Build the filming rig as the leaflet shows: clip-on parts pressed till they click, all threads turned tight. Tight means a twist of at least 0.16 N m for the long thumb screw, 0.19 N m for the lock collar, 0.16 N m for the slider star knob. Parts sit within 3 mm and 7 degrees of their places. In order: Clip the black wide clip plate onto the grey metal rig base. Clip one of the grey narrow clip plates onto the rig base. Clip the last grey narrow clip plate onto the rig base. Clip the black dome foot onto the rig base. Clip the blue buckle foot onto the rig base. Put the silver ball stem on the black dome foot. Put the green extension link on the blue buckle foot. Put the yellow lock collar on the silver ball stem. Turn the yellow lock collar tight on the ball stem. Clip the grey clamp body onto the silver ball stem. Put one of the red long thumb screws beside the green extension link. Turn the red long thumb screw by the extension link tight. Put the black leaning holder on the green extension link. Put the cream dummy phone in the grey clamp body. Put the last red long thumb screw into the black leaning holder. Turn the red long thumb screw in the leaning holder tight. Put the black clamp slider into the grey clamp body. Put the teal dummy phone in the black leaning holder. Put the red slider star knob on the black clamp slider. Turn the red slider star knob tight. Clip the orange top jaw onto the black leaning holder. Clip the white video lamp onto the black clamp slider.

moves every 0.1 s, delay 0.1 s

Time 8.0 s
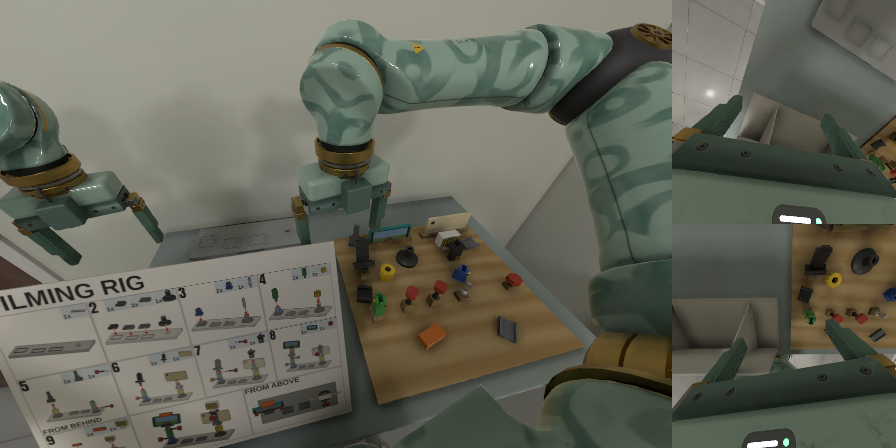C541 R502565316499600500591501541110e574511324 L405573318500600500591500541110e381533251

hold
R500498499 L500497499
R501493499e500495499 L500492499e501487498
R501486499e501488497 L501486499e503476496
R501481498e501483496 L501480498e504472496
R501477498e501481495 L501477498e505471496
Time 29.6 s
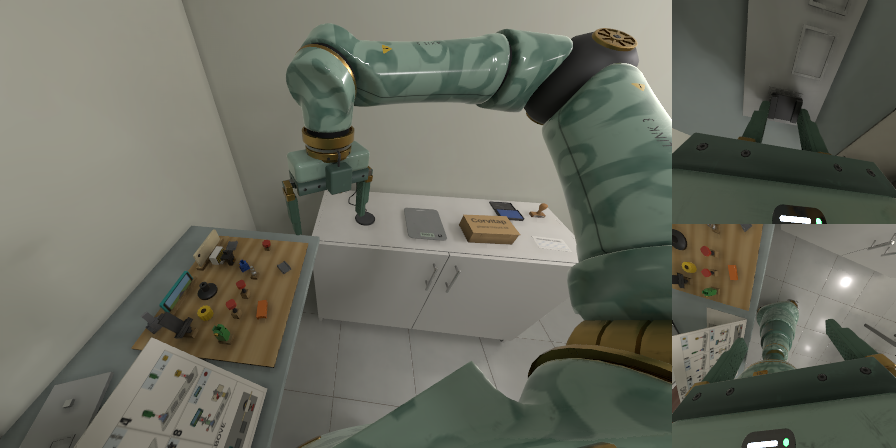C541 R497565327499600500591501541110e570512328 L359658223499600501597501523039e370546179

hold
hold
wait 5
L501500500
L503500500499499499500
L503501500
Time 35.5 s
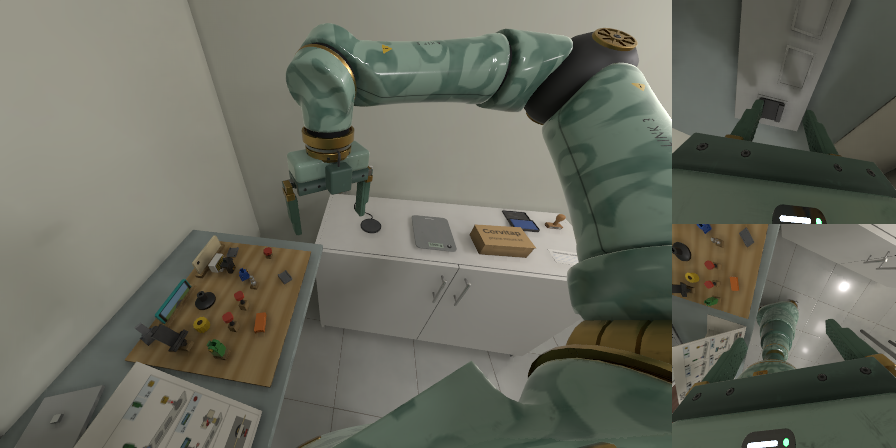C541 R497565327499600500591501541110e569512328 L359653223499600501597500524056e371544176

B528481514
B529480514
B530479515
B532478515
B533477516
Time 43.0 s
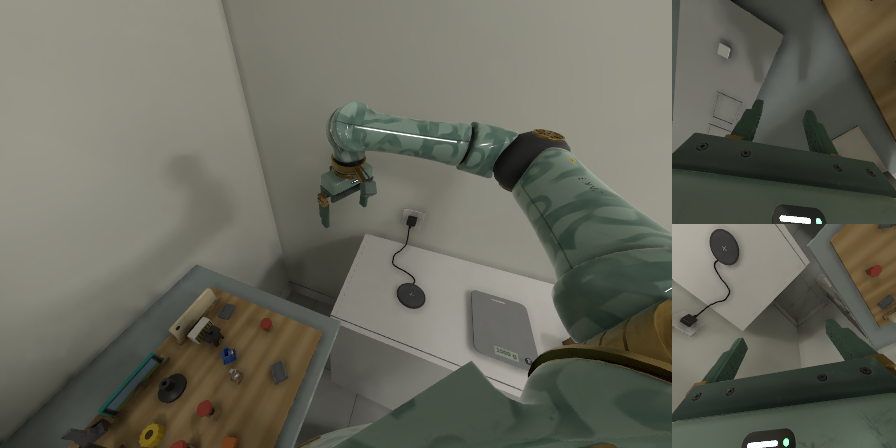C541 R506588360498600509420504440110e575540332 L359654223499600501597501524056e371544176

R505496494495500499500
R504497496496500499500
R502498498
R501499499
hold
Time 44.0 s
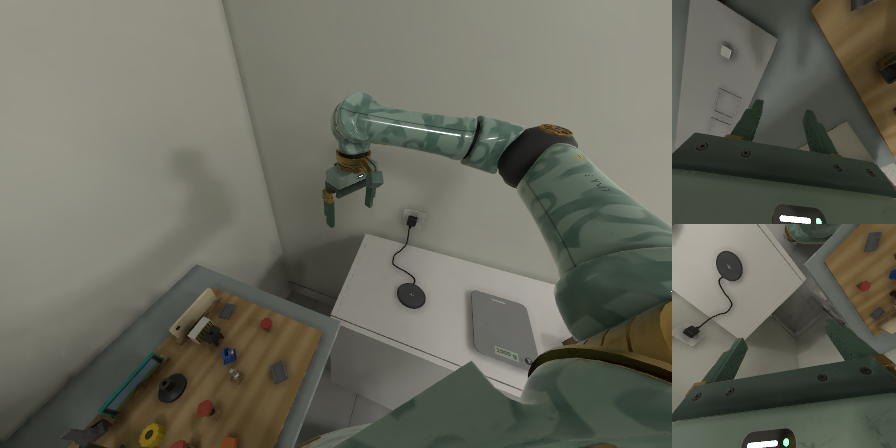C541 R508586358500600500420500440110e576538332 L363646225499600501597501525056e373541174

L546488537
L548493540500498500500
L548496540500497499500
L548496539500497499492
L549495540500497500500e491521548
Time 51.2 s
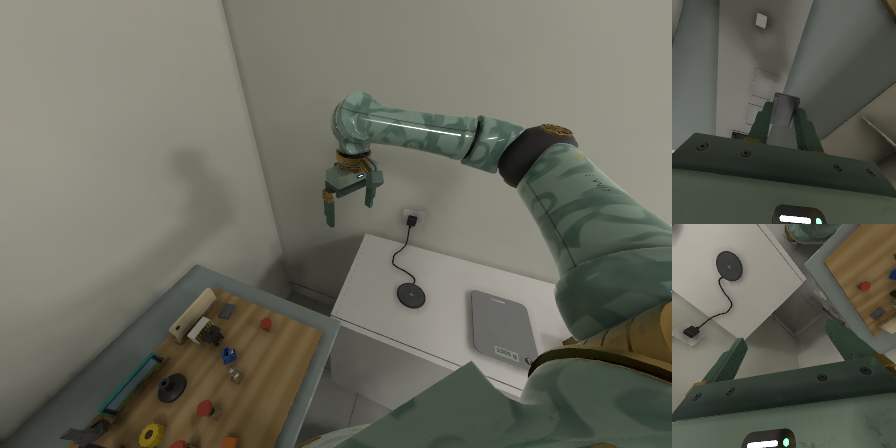C541 R508586358500600500420500440110e576538331 L347646204500600501600500505031e377537166

L477518466500505500500
L493527476500504500500
L501527487500503501500
L504521495
L503511499
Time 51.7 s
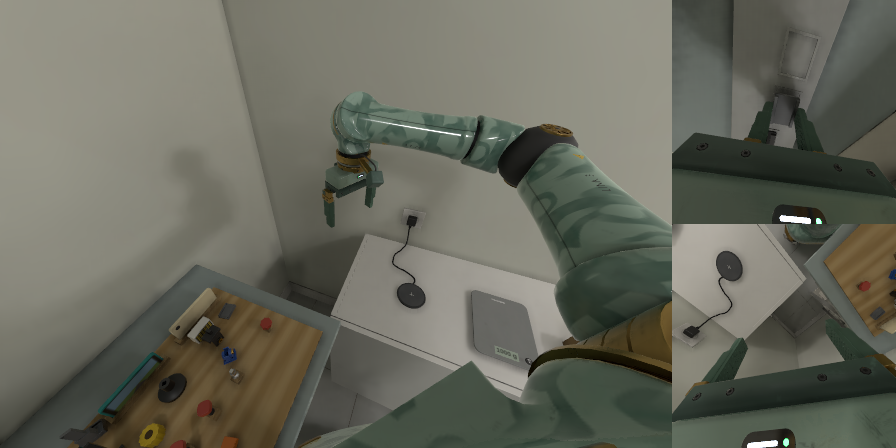C541 R508586358500600500420500440110e576538331 L338657190499600502600501498031e374541170

L501503500
hold
hold
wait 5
L501496501491500500500
L501494502482500500500
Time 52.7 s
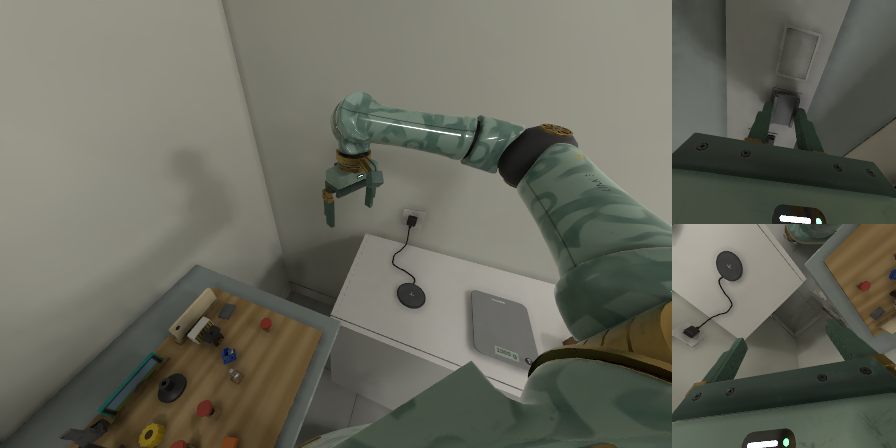C541 R508586358500600500420500440110e576538331 L339659190499600501600501498031e373543172

L500499502480500501500
L499504502482501501500
L499504501489501500500
hold
hold
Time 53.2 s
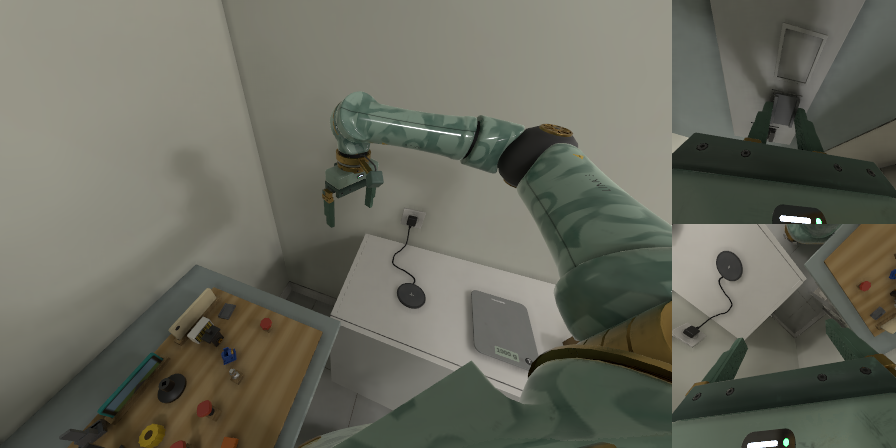C541 R508586358500600500420500440110e576538331 L339659191499596472600501497031e370547179

hold
hold
hold
hold
hold
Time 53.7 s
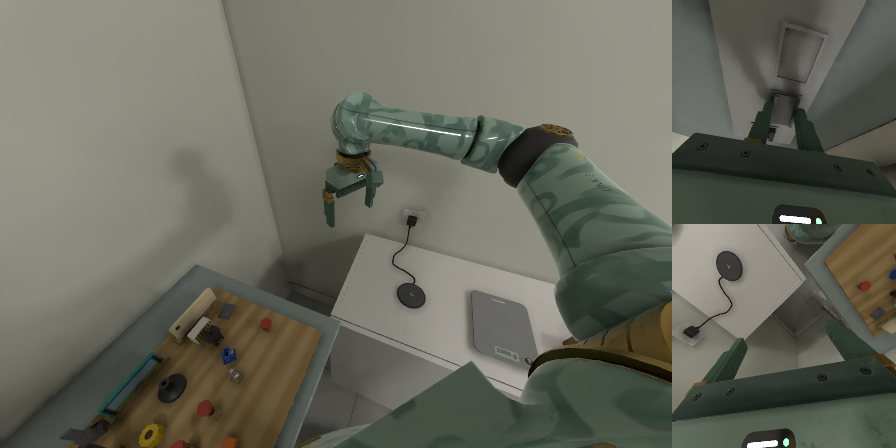C541 R508586358500600500420500440110e576538331 L339659191499596472600500497031e370547179

hold
L500501500
L500502500500499501500
L500504500
L500506499
L499500500
L499500500
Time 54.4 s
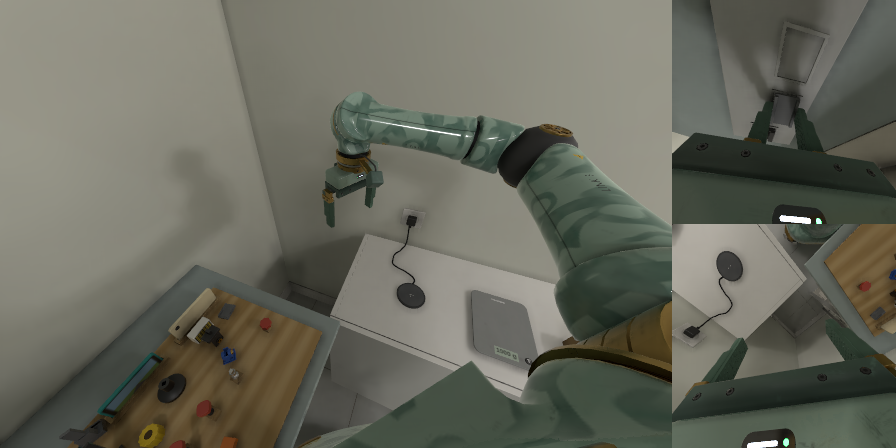C541 R508586358500600500420500440110e575538331 L339659191498596472600501498031e370547179

hold
hold
hold
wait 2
L501502500
L501503500
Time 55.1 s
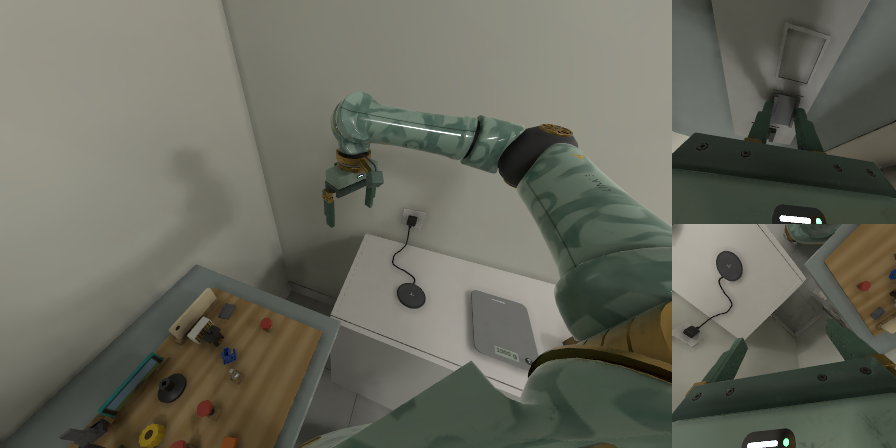C541 R508586358500600500420500440110e576538331 L339659191498596472600501498031e370547179

L501505500
L501507500
L499500500
hold
hold
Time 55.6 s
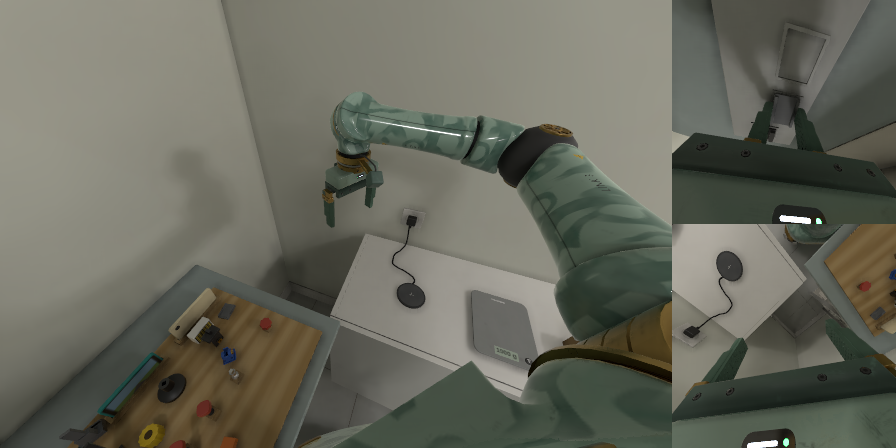C541 R508586358500600500420500440110e576538331 L338659191498596472600501498031e370547179

hold
hold
L501499499
L502499499
hold
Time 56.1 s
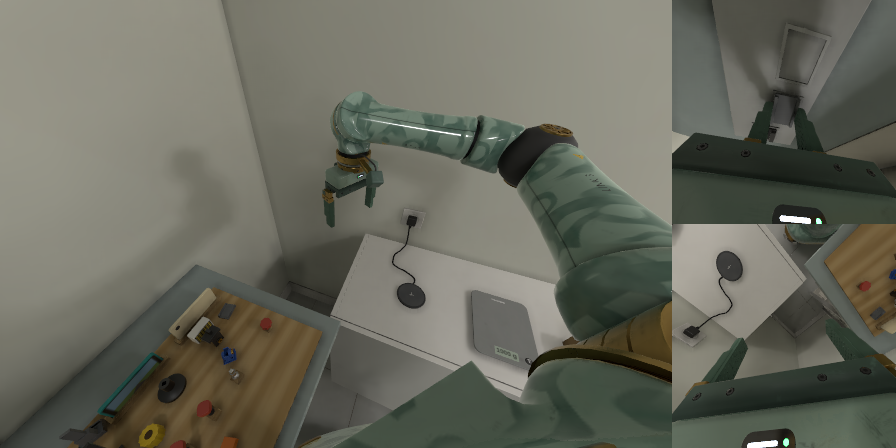C541 R508586358500600500420500440110e576538331 L339659191498596472600501498031e370547179

hold
hold
hold
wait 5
L500500499506501499500
L501499498511501499500
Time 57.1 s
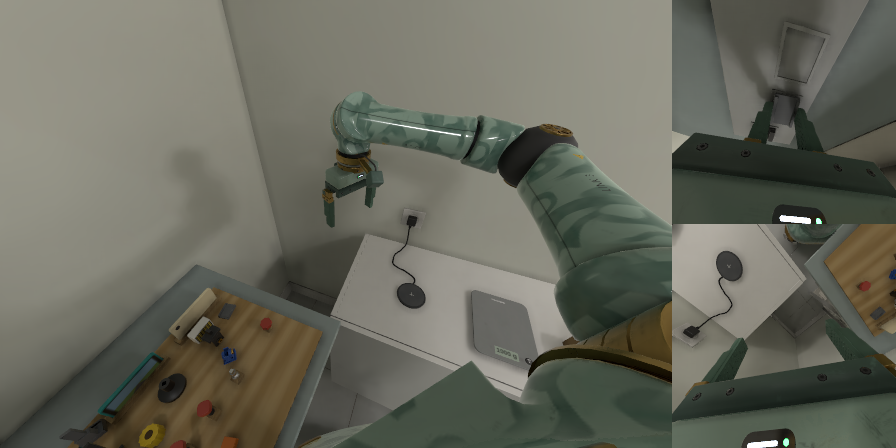C541 R508586358500600500420500440110e576538331 L339659191498596473600501498031e370547179

L500499497513500499500
L500499498513500499500
L500498498512500500500
L500498498511500500500
L500499499507500500500
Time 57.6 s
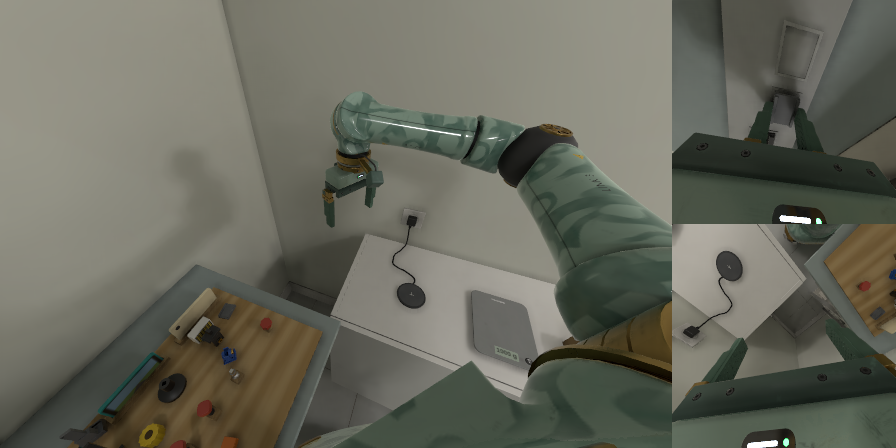C541 R508586358500600500420500440110e576538331 L339659190500600496600500497031e373543174

L500500500503500500500
hold
hold
hold
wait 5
L500502500
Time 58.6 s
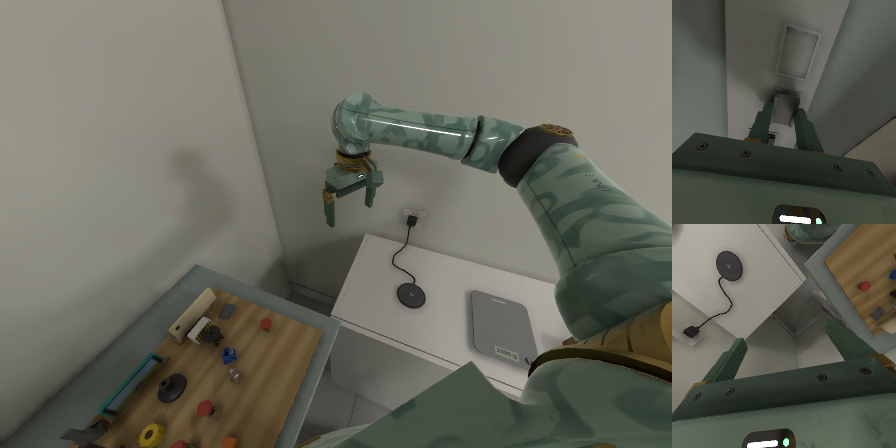C541 R508586358500600500420500440110e576538331 L339659190500600501600500497031e373542172

L500504500
L500504500
L500504499
L500504499
hold
